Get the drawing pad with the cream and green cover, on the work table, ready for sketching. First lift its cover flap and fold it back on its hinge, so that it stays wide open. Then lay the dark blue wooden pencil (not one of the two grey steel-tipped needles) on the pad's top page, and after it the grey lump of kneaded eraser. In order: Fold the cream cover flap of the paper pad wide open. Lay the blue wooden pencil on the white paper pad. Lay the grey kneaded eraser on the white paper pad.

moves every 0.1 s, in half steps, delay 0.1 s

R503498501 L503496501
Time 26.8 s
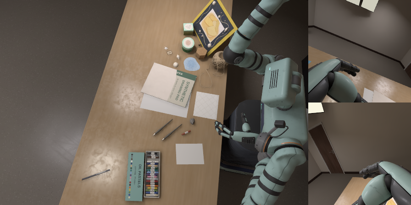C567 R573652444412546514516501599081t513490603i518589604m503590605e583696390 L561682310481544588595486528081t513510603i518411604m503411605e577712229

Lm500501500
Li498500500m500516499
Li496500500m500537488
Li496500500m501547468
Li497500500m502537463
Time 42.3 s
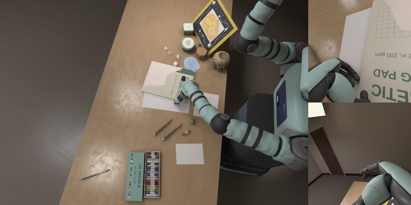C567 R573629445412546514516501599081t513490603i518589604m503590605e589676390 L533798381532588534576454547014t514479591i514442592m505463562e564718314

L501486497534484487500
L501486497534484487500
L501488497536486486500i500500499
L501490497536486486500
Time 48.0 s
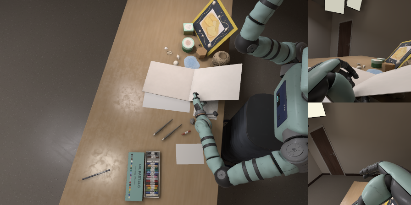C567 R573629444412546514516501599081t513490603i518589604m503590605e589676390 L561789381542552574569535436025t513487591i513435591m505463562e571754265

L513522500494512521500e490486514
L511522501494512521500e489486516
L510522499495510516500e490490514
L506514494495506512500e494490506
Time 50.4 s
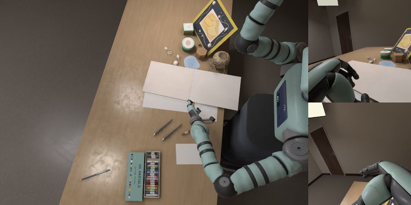C567 R573629444412546514516501599081t513490603i518589604m503590605e589676390 L545782362535571561573521434022t513484591i514437592m505463562e564728255

L264510337457376464500e489402512
L260462305472360480500e493404517
L270408278490352501500e499406517
L304358272507356521500e505412515
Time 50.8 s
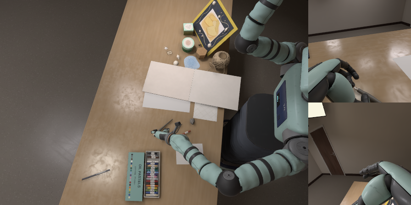C567 R573629444412546514516501599081t513490603i518589604m503590605e589676390 L493781324496582558597490520022t513484591i514437592m505463562e561708257

L348330285516372535500e509424514
L399338320517398539500e509442514
L444374373513430534500e508460512
L476426432507462521500e503482510
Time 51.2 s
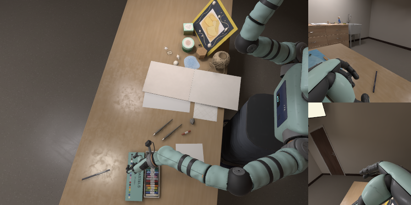C567 R573629444412546514516501599081t513490603i518589604m503590605e589676390 L462748280436567538550499587022t513484591i514437592m505463562e564690258

L495470478e497496509
L501492497499496503500
hold
hold
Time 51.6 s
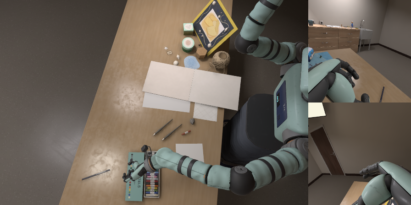C567 R573629444412546514516501599081t513490603i518589604m503590605e589676390 L459743275428562532540500592022t513484591i514437592m505463562e565687258

hold
hold
L505496503
hold
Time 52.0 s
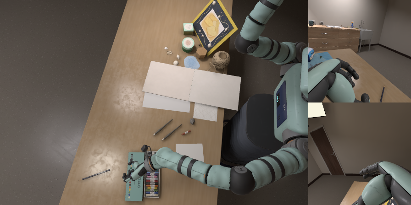C567 R573629444412546514516501599081t513490603i518589604m503590605e589676390 L459742275428562531540500592022t513484591i514437592m505463562e565687258

hold
hold
R501504502 L503502501
R499516503e492520502 L503516501e492530494
R497528503e489532504 L501530502e489546487
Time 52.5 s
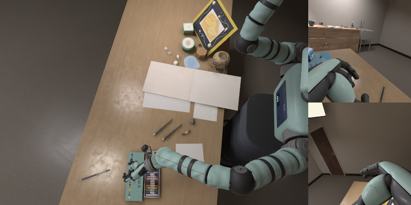C567 R572630444412546514516501599081t513490603i518589604m503590605e589676390 L460743275428562531540500592022t513484591i514437592m505463562e564687259

R494540502e484540503 L499544503e486556483
R497546503499500498500e484544501 L499546503500500500500e488556483
R501552502e481550500 L503552501e486560483
R503548501e482550502 L504548501500500500500e486560483
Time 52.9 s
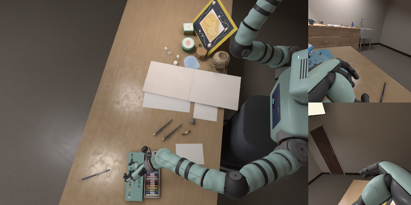C567 R571639444413547514516501599081t513490603i518589604m503590605e586684390 L459753275428562531540500592022t513484591i514437592m505463562e562698255

R504540501e484544503 L503538501e488556483
R503542503e484544503 L503538501e488558483
R503542503e484544503 L503540501500500500500e489558485
R503542501e484544503 L503542501e487562485
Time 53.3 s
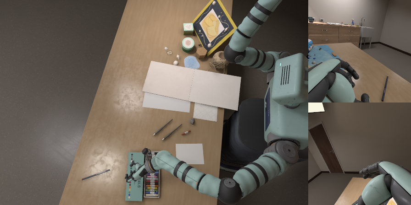C567 R570650444413547513516501599081t513490603i518589604m503590605e582694390 L459764275428563531540500592022t513484591i514437592m505463562e560710250

R503540501e484544503 L503540501e488562483
R503540501e484544503 L503540501e488564483
R504540501e484544503 L503538501e488564483
R507540502e485542505 L502536499e489564485
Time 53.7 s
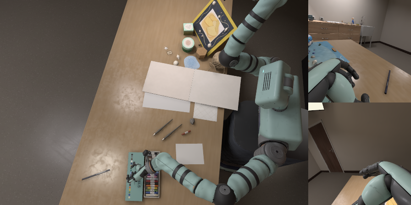C567 R570660444413547513516501599081t513490603i518589604m503590605e579703390 L459775275429563531540500592022t513484591i514437592m505463562e559723245

R507534502e487538504 L503530501e491562484
R506530500e489534504 L503526501e491558486
R508528499e490534503 L504524501e491556486
R509526501e493534504 L504522501e491562484
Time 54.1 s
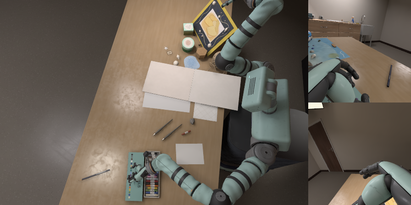C567 R570669444413547513516501599081t513490603i518589604m503590605e577710391 L459783275429563531539500592022t513484591i514437592m505463562e558736241

R509520501501500502500e497530505 L503516501501500502500e493566484
R511508501e499518503 L503502501e496550487
R515498499e499506503 L506490500e496526495
R515494499499500503500 L508488499501500502500
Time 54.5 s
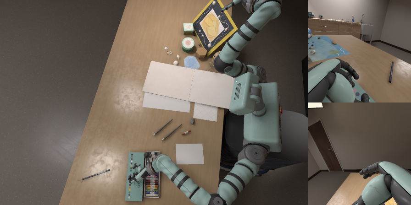C567 R571673444413547514516501599081t513490603i518589604m503590605e578715391 L459787275428562531540500592022t513484591i514437592m505463562e557749236

hold
R497504503500500500500
hold
R499500503 L490504503t500499500i500501500
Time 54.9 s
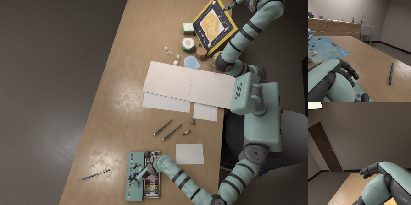C567 R573673444412546513516501599081t513490603i518589604m503590605e578714391 L460786275428562531540500592022t513484591i514437592m505463562e558749236

L464510505
L437518506
L427524507498498501500t500497499i500503499
L425524508t500498500i500502500
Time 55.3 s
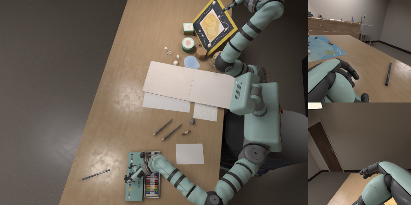C567 R573673444412546514516501599081t513490603i518589604m503590605e578714391 L452788275428562531540499592021t513484591i514438592m505463562e553752241

L427524507t500497499i500503499
L427522507501498502500t500501500i500500501
L427520507t501500500i500501500
L437518506499498503500t501496500i501505499m500500498
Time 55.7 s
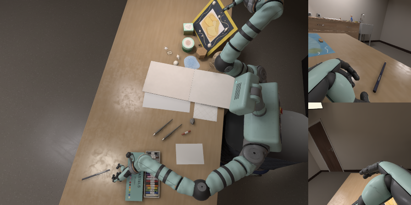C567 R573673444412546514516501599081t513490603i518589604m503590605e578714391 L434794276428562531538499592017t513481590i514440591m505463562e543759254

L467510502t500498501i500501500m500500501
L494500502t500497499i500503499m500500499
Lt500501500i500498501m500500501
Lt500501500
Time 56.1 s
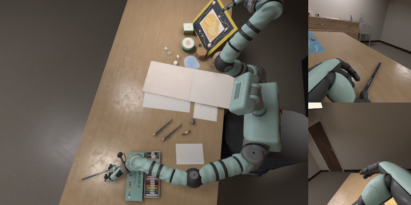C567 R573673444412546513516501599081t513490603i518589604m503590605e578714391 L425797277427562530538500593014t514479590i514442591m505463562e538764265

L501500502
L494510508
L491516511
L494514506
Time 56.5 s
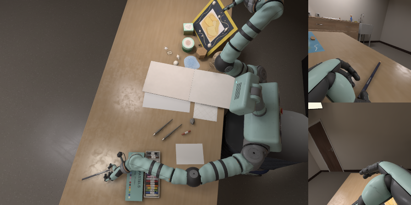C567 R573673444412546514516501599081t513490603i518589604m503590605e578714391 L424798278427562530538500593015t514480590i514441592m505463562e537765267

L500508500
L502504499
L503504501
hold
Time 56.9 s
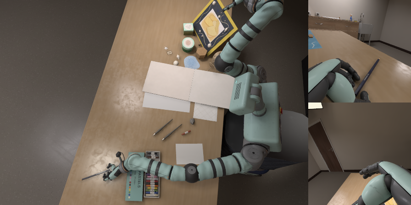C567 R573673444412546513516501599081t513490603i518589604m503590605e578714391 L422802278427562530538500593015t514480590i514441592m505463562e536767271

L505502503500498500500
hold
Lt500496500i500504500
Li500505500
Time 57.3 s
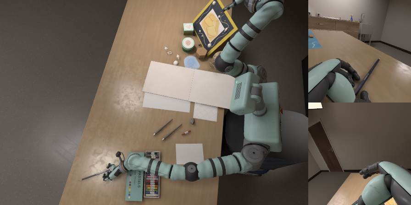C567 R573673444412546513516501599081t513490603i518589604m503590605e578714391 L422802278427562529537500593015t514480590i515441592m505463562e536768272

Lt500496500i500505500
Lt500497500i500505500
Li501505500
Lt500498500i501505500
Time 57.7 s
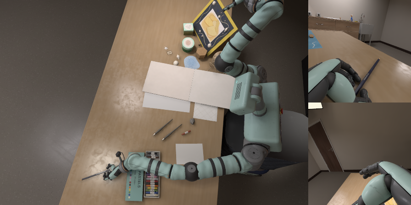C567 R573673444412546513516501599081t513490603i518589604m503590605e578715391 L422802278427562529537501593009t515476590i515446592m505463562e536768272

Lt500498500i501505500
Lt499497500i500505500
Lt499500500i499500500
Lt500499499i500502499m500500499
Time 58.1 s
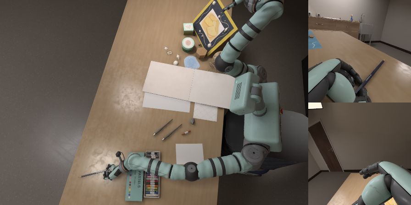C567 R573673444412546513516501599081t513490603i518589604m503590605e578715391 L422802278427562529537501593004t515474590i516452592m505463563e536768272

Lt500497499i501503498m500500497
hold
Lt500497499i500504499
Lt500497499i500503499m501500497
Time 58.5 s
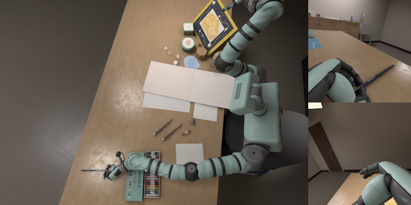C567 R573673444412546513516501599081t513490603i518589604m503590605e578714391 L422802278427562529537501593001t515472590i516454591m505463561e536768272

L509500501499500498500i500503499
L523500501498500492500t500497499
L535498499495500485500i501503499m500500497
L539498496493500479500
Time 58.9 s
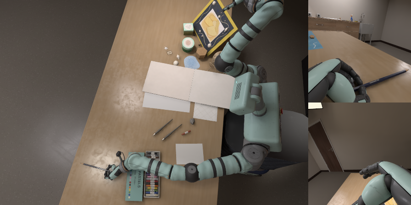C567 R573673444412546513516501599081t513490603i518589604m503590605e578714391 L424802278428564528537501593000t515471590i516455591m505463558e537767270

L539498496490500476500m500500497
L539498498489500474500i500503499
L541498497489500474500
L541498497490500476500t499497500
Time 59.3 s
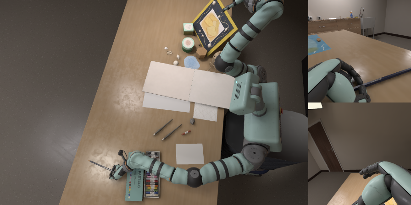C567 R573673444412546513516501599081t513490603i518589604m503590605e578714391 L432802277441577523537501593000t516471589i516455591m505462555e538761265

L539498498493500477500i500503499
L539498498494500481500
L535500497493500485500t499497499i501504498
L520500498497500490500
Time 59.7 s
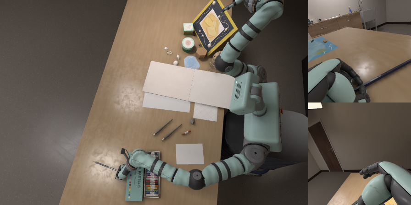C567 R573673444412546513516501599081t513490603i518589604m503590605e578714391 L441802276454587518537500593000t516471590i516455591m505463555e540756262

hold
hold
hold
Lt499498499i500502499
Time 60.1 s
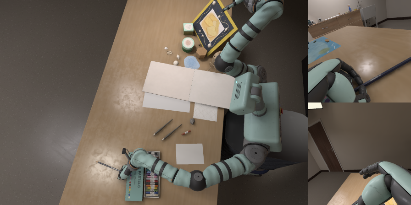C567 R573673444412546513516501599081t513490603i518589604m503590605e578714391 L443802276458589517537500593000t516471590i516455591m505463555e540755261

Lt500499500i500501500
Lt500501500i500499500
Lt500502500i500498500
Lt500503500i500497500
Lt500504500i500496500
Lt499505501i499495501
Lt499505501
L499498503i499496501
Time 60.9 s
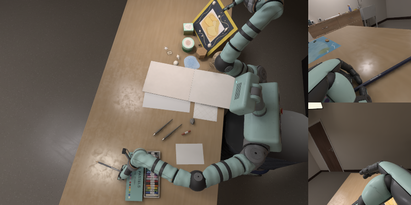C567 R573673444412546513516501599081t513490603i518589604m503590605e578714391 L443803276458589517537500593004t516474589i516452590m505463555e540755261

L488498508498498501500t499503501
L479500513i500497501
L473500515501498502500t499499501i499497501m500501508
L477500514501496502500t499500500i499500500m500501507
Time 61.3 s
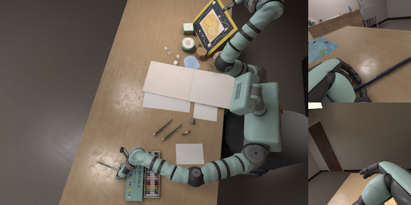C567 R573673444412546513516501599081t513490603i518589604m503590605e578714391 L440802278458589516536500593008t515476589i516449591m505463555e538756266

L488500508t499497500i500503499m500500504
Lm500500498
Lt500498500
Lt500498500i500503500m500500497
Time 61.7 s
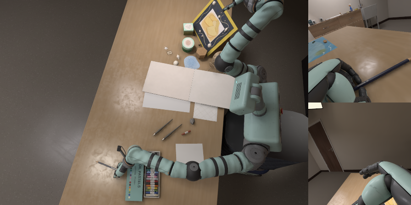C567 R573673444412546513516501599081t513490603i518589604m503590605e578714391 L438802279458589516535500594004t515474589i515451590m506464559e537758272

L502500499m500500497
Lt500498500i500502500
Lt500498500i500502500m500500498
Lt500498500i500502500m500499498
Lt500498500i500502500
Lt500498500i500502500
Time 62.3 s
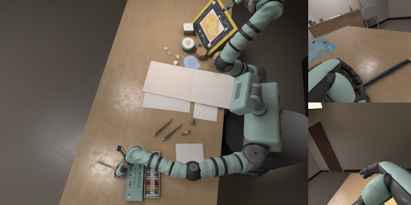C567 R573673444412546513516501599081t513490603i518589604m503590605e578714391 L437803279458589516535500594000t515471589i516454590m506463555e537758272

L504492499t500498500
L506482498t500497500i500502500
L510470499t500498500
L514458498m500500501
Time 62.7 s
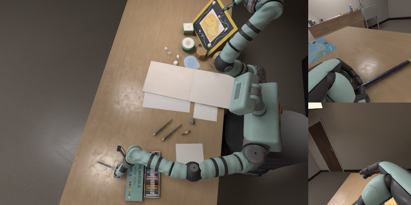C567 R572673444412546513516501599081t513490603i518589604m503590605e578714391 L438801279458589515535500594000t515470589i516455591m506463554e537758272

L518446496m500500502
R503498501 L516446497
L510468497
L504488501
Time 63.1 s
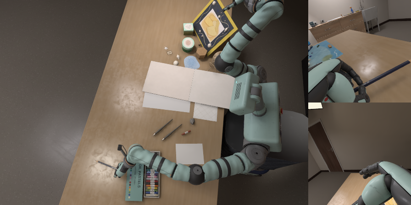C567 R573673444412546514516501599081t513490603i518589604m503590605e578714391 L440791278457589516535500594000t515470590i516455591m506463556e539751268

L503496501
hold
L513496513500504500500
L534494554500514500500
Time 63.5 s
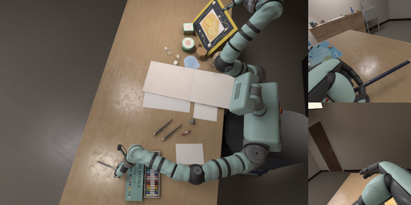C567 R573673444412546513516501599081t513490603i518589604m503590605e578714391 L440791278457589516535500594000t515470590i516455591m506463556e539751268

L552490588500522500500
L561490602500524500500
L560492607500526500500
L559494605501526497500t500498499i500503499
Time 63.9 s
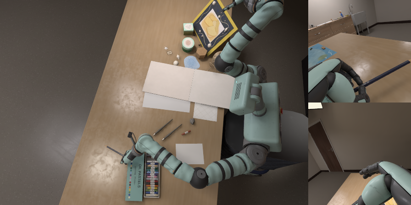C567 R573673444412546514516501599081t513490603i518589604m503590605e578714391 L451789298460589522550501587000t515470590i516455591m506463556e541747264

L559494605501526497500t500497499
L559494605499526498500
L560492607500526500500t500496499i501504498m500500499
L560492607502526499500
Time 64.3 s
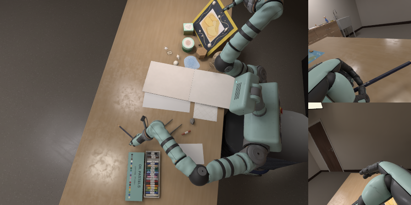C567 R573673444412546514516501599081t513490603i518589604m503590605e578714391 L463789321465589529566501576000t515470590i516455591m506463556e541743267

L559492605501526497500m500500498
L559492603501526497500
L559492603500526500500t500497499i500503499
L559492603500524500500i500502499m500500501
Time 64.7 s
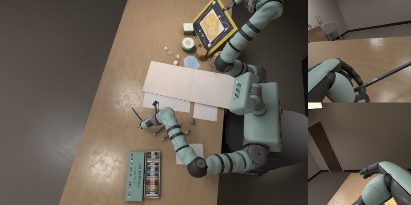C567 R573673444412546514516501599081t513490603i518589604m503590605e578714391 L476788344472589535579501561000t515470590i516455591m506463554e540741275

L559492603502524499500m500500502
L557492603502526499500
L557492603500526500500t501497499
L559492603500526500500i501503498
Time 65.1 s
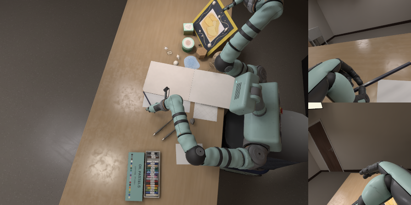C567 R573673444412546514516501599081t513490603i518589604m503590605e578714391 L488787368479589540589501545000t514470590i516455592m506463556e539740287

L559492603502526499500t501496498i501504498
L558492601502526499500
L556494600500524500500m500500499
L551500593500522500500
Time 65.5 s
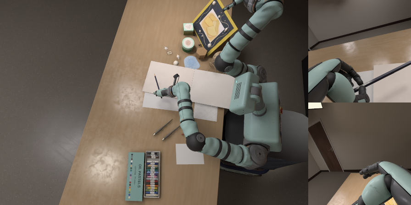C567 R573673444412546513516501599081t513490603i518589604m503590605e578714391 L500786391488590543596500527000t515470591i516455592m506463556e541740303

L543510579502520499500t501495498m500500498
L529526556503514501500
L516542535503508501500
L506552519t501496498
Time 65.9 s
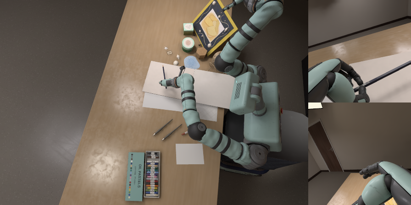C567 R573673444412546513516501599081t513490603i518589604m503590605e578714391 L508790407493590544599500515000t515470591i516455592m506463554e544744316

L501550508t500497499i500503499m500500501
L501534502m500500502
L502518499
L501510497t501497498
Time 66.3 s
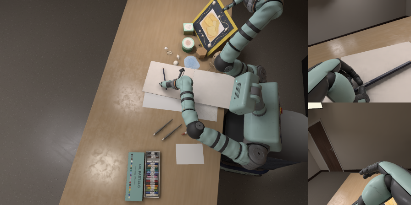C567 R573673444412546513516501599081t513490603i518589604m503590605e578714391 L509800409494589544599500514000t515470591i516455592m506463555e543750319

L501508497t500498499i500502499
L501506497t500499500i500501500
Lt500501500i500499500m500500499
Lt500502500i500498500
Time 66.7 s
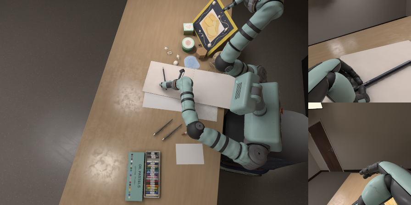C567 R573673444412546513516501599081t513490603i518589604m503590605e578714391 L509801409493589545599500514000t515470590i516455592m506463556e543751319

Lt499503501i499497501
Lt499504501i499496501
Lt498509501i498489501m500500502
Lt498514501i498483500m500499503
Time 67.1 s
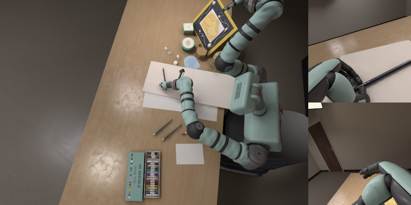C567 R573673444412546513516501599081t513490603i518589604m503590605e578715391 L509801409493589545599500514000t515471589i516454591m506463555e543751319

Lt498515501i498482500m500500505
Lt497513501i498486500m499500504
Lm499501504
Lt498503501i499499501
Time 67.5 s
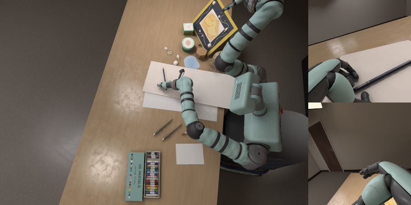C567 R573673444412546513516501599081t513490603i518589604m503590605e578715391 L508801409493589545599500514021t515484590i514437590m505463560e543751319

Lt499498500i501505500m500501500
Lt499497500i501506500m500500497
hold
hold
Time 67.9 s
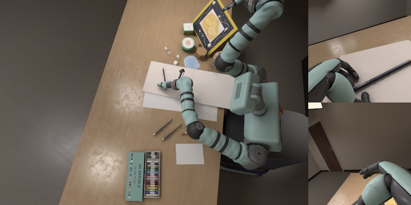C567 R573673444412546513516501599081t513490603i518589604m503590605e578715391 L509801409494589545599500514019t515483589i514440590m505463560e543751319

L499466498t499497500i500501500m500500497
L499432496
L505420490501502502500t499499501m501500500
L512426479502506499500t499503501i499497501m500500503e496472474
